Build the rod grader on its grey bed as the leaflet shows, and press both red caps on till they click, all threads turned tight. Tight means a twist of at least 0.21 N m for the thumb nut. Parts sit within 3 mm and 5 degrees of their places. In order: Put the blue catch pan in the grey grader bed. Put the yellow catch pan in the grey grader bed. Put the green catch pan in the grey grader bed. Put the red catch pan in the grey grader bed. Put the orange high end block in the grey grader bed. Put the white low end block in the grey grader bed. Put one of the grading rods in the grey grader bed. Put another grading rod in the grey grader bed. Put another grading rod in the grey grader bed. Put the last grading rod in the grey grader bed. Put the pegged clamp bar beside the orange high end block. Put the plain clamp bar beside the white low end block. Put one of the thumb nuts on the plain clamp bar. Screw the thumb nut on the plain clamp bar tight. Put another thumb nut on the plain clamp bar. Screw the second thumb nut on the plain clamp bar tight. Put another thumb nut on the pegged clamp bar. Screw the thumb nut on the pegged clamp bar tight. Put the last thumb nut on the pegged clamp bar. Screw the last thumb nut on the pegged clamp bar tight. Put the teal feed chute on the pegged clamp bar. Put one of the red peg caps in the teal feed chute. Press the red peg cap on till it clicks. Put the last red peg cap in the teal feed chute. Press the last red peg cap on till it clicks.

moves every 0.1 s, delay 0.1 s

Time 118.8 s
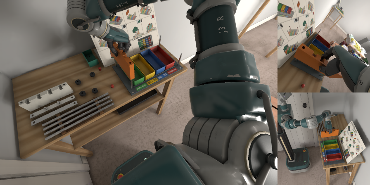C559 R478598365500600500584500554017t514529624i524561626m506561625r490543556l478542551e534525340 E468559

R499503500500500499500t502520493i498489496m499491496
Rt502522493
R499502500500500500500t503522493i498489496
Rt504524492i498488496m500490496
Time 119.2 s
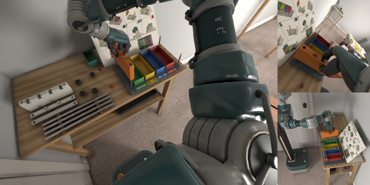C559 R478598365501600500584499554017t514529624i524561625m505561625r490543556l478542551e533525340 E468559

hold
hold
R499507500e497502501
R499513500e496502501
R499522500e495509503
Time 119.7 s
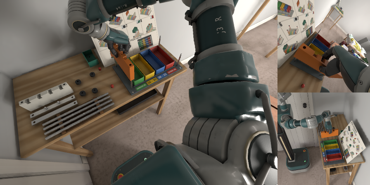C559 R477599365500600501584499554016t513529624i523561625m506561625r490543556l478542551e533525341 E468559

R499532501e494515505
R500535501
R500527498t502522493
R500525496t503521493i498489496m500491496
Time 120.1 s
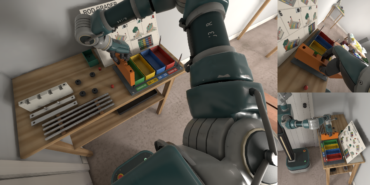C559 R478612365501600500584499554017t514530624i523561626m506561625r490543556l478542551e531530341 E468559

R500525497t502520493m500492496
R500519499t502519494
R500512499i499490496
R500505499
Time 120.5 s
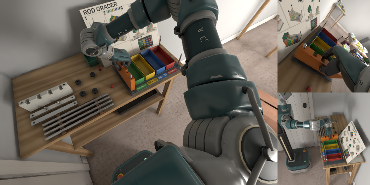C559 R478622364501600500584499554017t514529624i523561626m507561625r490543556l478542551e529535343 E468559

Rt502520493i499489496
Rt502521493m499491496
Rt502523492i498488496m499490496
Rt503524492
hold
R500499498
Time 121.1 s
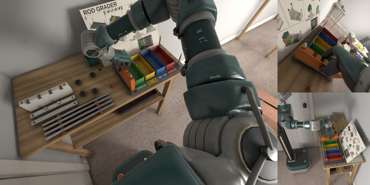C559 R478622365501600500584499554017t515530624i524561625m506561625r490543556l478542551e529536343 E468559

Rt502524492
R500500498t501518495i498491497m500492497
Rt500506499i499497499m500497499
Rt500499500i500501500m500501500
Rt500499500
Rt500498500i500502500m500502500
Rt500498500i500502500m500502500
Rt500495500i500507500m500506500r500499501l500499501
Rt500494500i500507500m500507500r500499502
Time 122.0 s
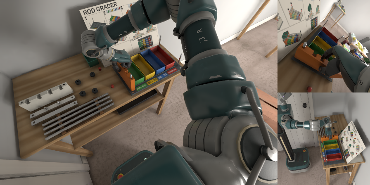C559 R478623365501600500584499554023t515527625i524564625m507564625r490543556l478542551e529536343 E468559

Rt500496500r500498506l500499504
Rm500503500r500499504l501499504
Rr500499507l501499506
Rr500499505
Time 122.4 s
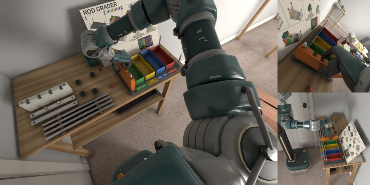C559 R478623365501600500584499554034t514522625i524571625m507571625r490541561l478540555e529536343 E468559

Rr500498503l500499504
Rr500500502l500500502
Rr500500501
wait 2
R500494499
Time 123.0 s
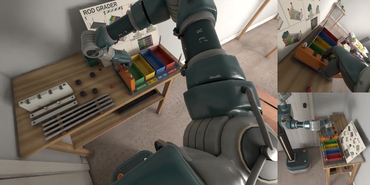C559 R478623365501600500584499554034t514522625i524571625m507571625r490540566l478539559e529536343 E468559

R500487499i500501500m500501500
R500482499
R499480499500499500500i500501500
R497478498500495500500
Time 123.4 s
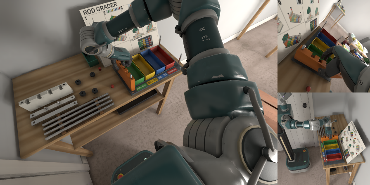C559 R478617365500600500584499554035t514522625i524572625m507572625r490540566l478539559e530533342 E468559

R495477496500491500500
R488476493500487500500
R480477491500484500500
R472483488500482500500e486488495
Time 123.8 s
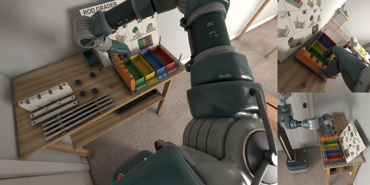C559 R474607363500600500575500567035t514522625i524572625m507572625r490540566l478539559e531527341 E468559

R465491486501482500500
R459499484501482500500
R455505482500482500500
R452507481500481500500
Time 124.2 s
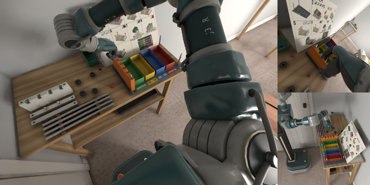C559 R461604358501600501557499582035t514522625i524572625m507572625r490540566l478539559e523525339 E468559

R452508480500481501500
R451508480500482501500
R452508480500482501500
R451507481500482501500
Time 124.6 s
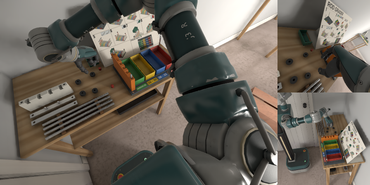C559 R437608349500600500529499596035t514522625i524572625m507572625r490540566l478539559e504529336 E468559

R452506480500482501500e467506488
R452505480500482501500
R454505480500481500500
R455506480501481500500
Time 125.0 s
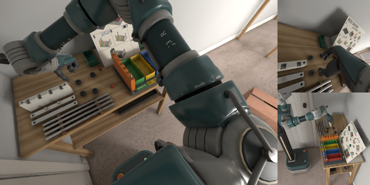C559 R419611342500600500505500600035t514522625i524572625m507572625r490540566l478539559e494531332 E468559

R455505480501482501500
R457505480500482501500e480524492
R460506482500482501500e486535497
R467508486500482501500e489534498
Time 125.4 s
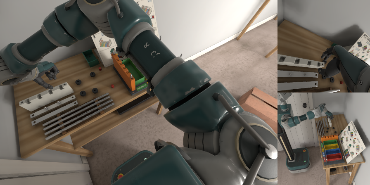C559 R400613334500600500477500597035t514522625i524572625m507572625r490540566l478539559e483538327 E468559

R475508489500483501500e494526499
R484507492500485501500e499524502
R491507496500488501500e505522505
R497506499500492501500e505518505
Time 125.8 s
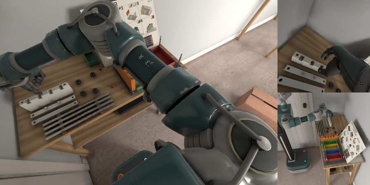C559 R388617329500600500454500589035t514522625i524572625m507572625r490540566l478539559e480550326 E468559

R500505499500496501500e503512503
Re501506502
R500500499
hold
